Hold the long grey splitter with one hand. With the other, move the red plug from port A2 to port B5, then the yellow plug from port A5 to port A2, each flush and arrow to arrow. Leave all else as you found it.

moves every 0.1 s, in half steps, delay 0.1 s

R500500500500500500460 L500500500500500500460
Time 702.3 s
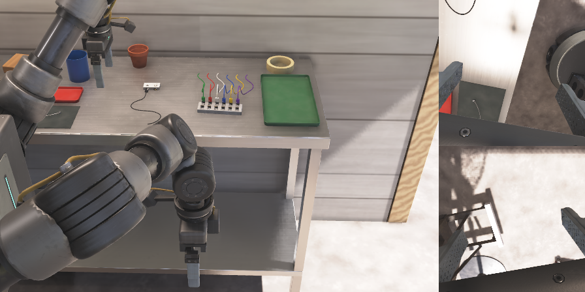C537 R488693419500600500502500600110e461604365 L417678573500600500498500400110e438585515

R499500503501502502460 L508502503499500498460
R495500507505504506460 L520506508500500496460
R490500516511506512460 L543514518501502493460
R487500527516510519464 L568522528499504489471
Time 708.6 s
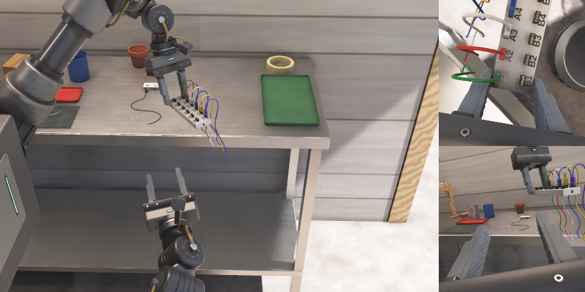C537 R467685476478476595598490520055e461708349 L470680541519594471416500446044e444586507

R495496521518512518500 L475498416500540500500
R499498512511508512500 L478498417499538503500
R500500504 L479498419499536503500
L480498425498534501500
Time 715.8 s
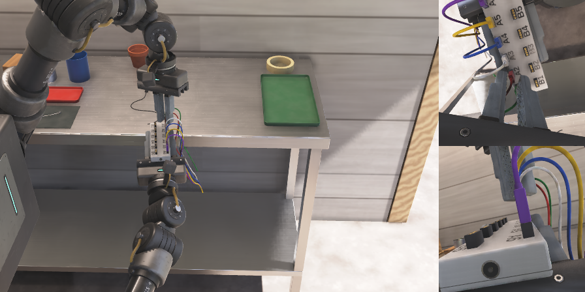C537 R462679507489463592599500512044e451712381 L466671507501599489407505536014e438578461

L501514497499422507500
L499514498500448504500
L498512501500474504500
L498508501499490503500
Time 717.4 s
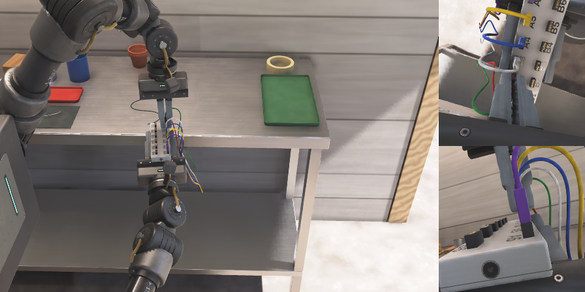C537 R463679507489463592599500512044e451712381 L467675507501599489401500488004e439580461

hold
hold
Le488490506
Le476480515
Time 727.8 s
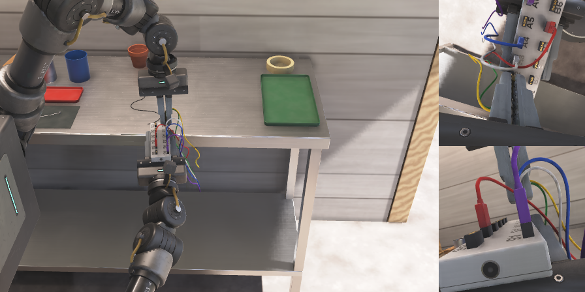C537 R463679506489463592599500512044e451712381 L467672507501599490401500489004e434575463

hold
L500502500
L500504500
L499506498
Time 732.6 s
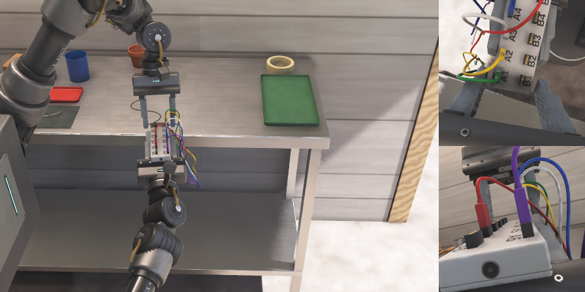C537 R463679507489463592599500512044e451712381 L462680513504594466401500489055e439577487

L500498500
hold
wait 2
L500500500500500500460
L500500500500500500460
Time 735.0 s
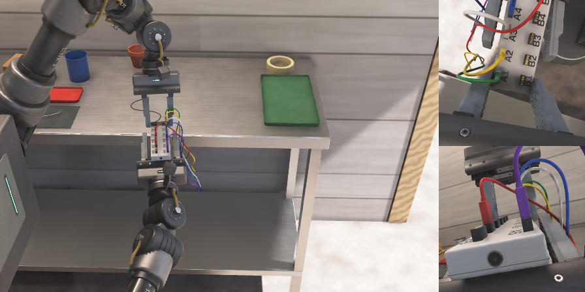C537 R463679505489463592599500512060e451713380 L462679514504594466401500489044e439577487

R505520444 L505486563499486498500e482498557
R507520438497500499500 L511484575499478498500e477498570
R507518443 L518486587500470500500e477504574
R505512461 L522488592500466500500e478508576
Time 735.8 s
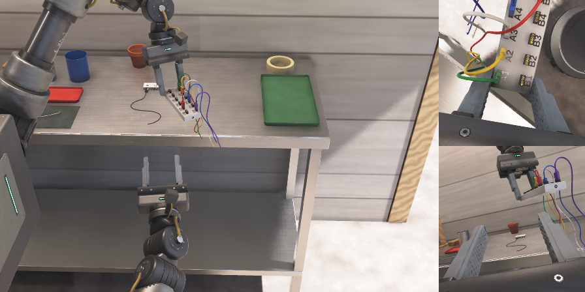C537 R465685489489464593599500511060e452718364 L468674548516594469412499452044e431579514

L525490593502462499500
L527490592500462500500
L526492595499462498500
L526492595501462497500
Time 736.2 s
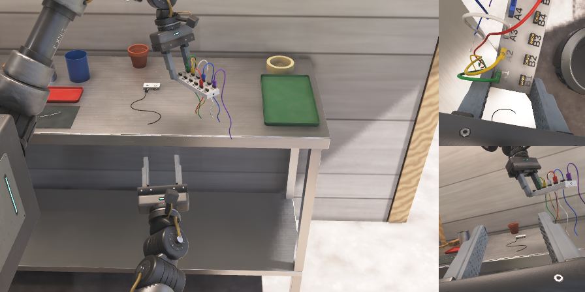C537 R465685489489464593599500512060e452718364 L473672567523594475429499430044e426584527

R500500500 L525494593502462499500
L525494593502462499500
L525494593500462500500
L526494595500462500500
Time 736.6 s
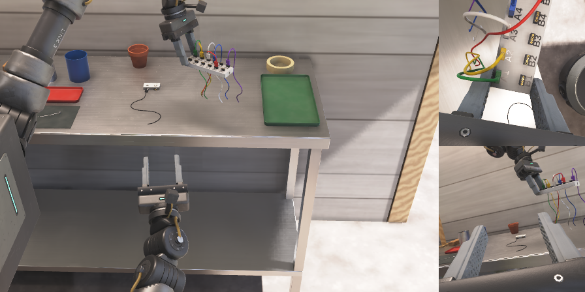C537 R465685489489464593599500512060e452718364 L478671587529594482451499413044e421592540

L525496593502462499500
L525496593502462499500
L524500587501464497500
L519514573501468497500
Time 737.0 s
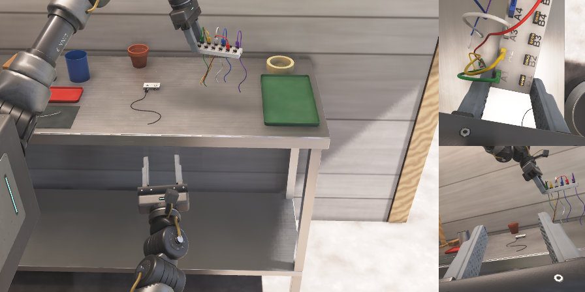C537 R465685489489464593599500512060e452718364 L483670606533594491476499403044e419604552

L513536552502476499500
L508560520502488499500
L505576497502496499500
L502588486
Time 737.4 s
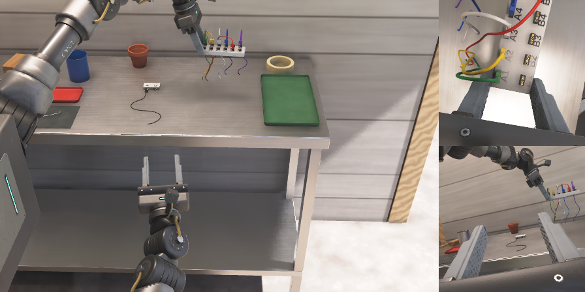C537 R465685490489464593599500512060e452718364 L486680615534594496490499401044e422615557

L497588481
L496588479
L498582474
L496572466
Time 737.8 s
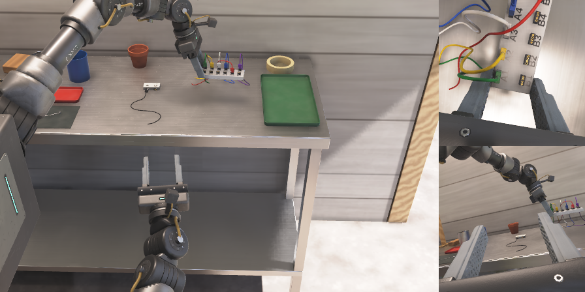C537 R465685489489464593599500512060e452718364 L485699611534594496490499400044e425617557

L494560458
L494554454
L494550454e530498480
L496542462e524502485
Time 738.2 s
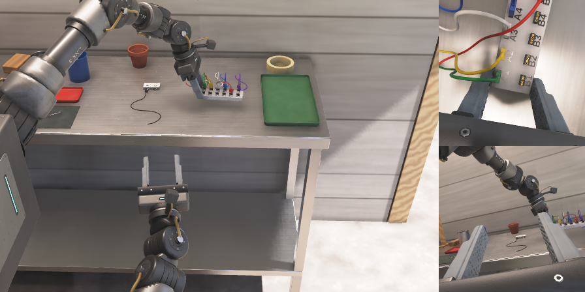C537 R465685489489464593599500512060e452718364 L485712603534594496490500400044e430617554

L497534472
L497524486
L497518495
L499510498
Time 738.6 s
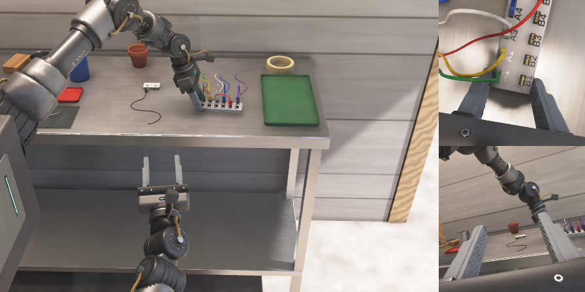C537 R465685489489464593599500512060e452718364 L484719598534594496490500400044e433618552

L502504499
hold
L500500500
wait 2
L500502500500500500516
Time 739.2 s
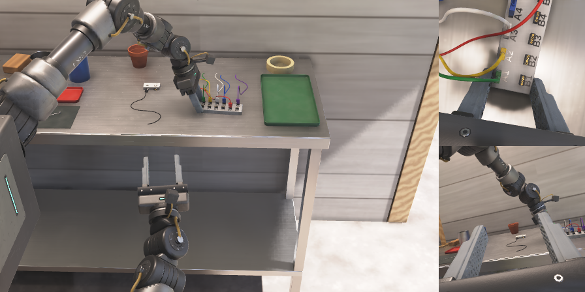C537 R465685489489464593599500512060e452718364 L484720598534594496490500401044e434619552

hold
hold
hold
hold
L499498498
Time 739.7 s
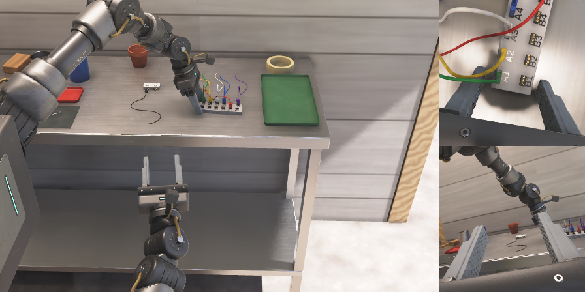C537 R465685489489464593599500512060e452718364 L484720598534594496490500401060e434619552

L497494499
L494488501
L489478501
L480462501
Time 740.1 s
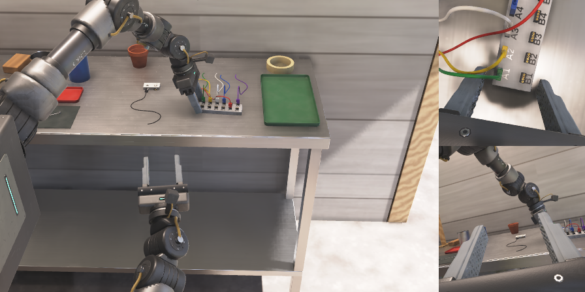C537 R465685489489464593599500512060e452718364 L483718598534594496490500400060e433618552

L470446499
L464432496
L462426488
L463424476
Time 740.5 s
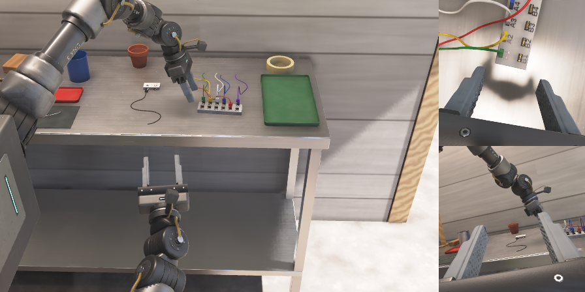C537 R465685489489464593599500512060e452718364 L477707598535594496490500400060e429609550

L467430470
L475446473
L484466481
L493484490
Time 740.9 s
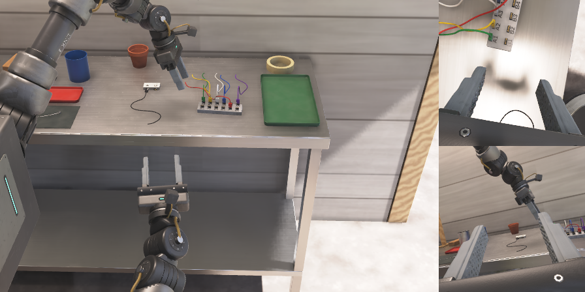C537 R465685489489464593599500512060e452718364 L471694593535594497490500400060e424597543

hold
hold
hold
hold
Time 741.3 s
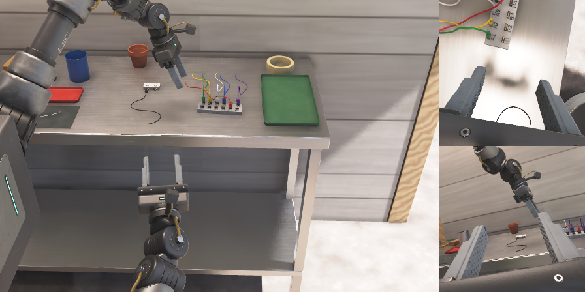C537 R465685489489464593599500512060e452718364 L470693592534594496490500400060e424595542

hold
hold
hold
hold
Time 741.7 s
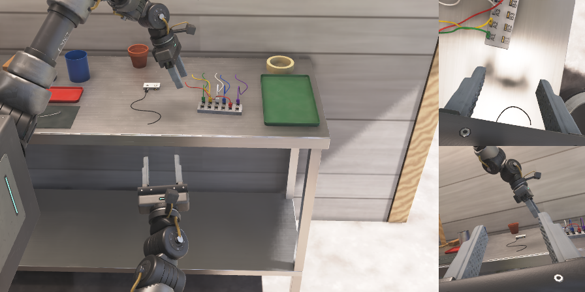C537 R465685489489464593599500512060e452718364 L470693592534594496490500401060e424595542

hold
hold
hold
hold
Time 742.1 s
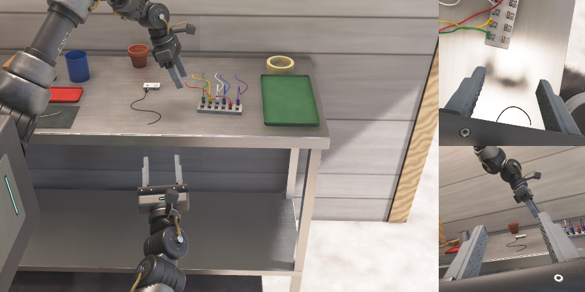C537 R465685489489464593599500512060e452718364 L470693592534594496490500401060e424595542

done
